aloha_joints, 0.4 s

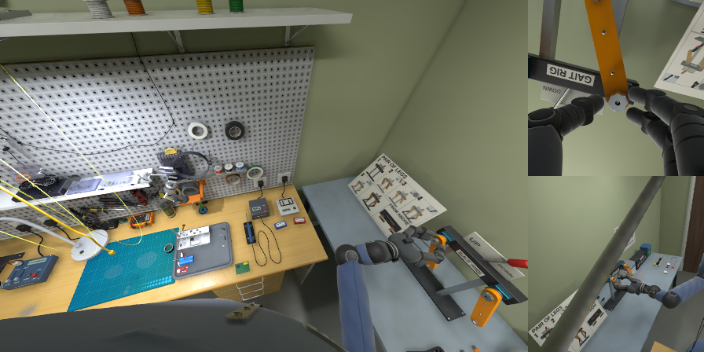R joints -7 6 -11 116 75 -12 -116, 612 -512 277, 48 -87 -6, 86 48 -19, 31, tips 0 -28 177, 15 25 178, -15 25 178. Torso joints 903. Base. Camera 129 22 959, 65 22 -73, 32 -95 0
[-0.124, 0.106, -0.188, 2.018, 1.316, -0.214, -2.031, 0.20, 0.000, -0.028, 0.177, 0.015, 0.025, 0.178, -0.015, 0.025, 0.178, 0.903, 0.000, 0.000, 0.000]

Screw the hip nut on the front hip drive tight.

[-0.120, 0.106, -0.189, 2.013, 1.321, -0.210, -2.785, 0.20, 0.000, -0.027, 0.177, 0.015, 0.025, 0.178, -0.015, 0.026, 0.178, 0.903, 0.000, 0.000, 0.000]
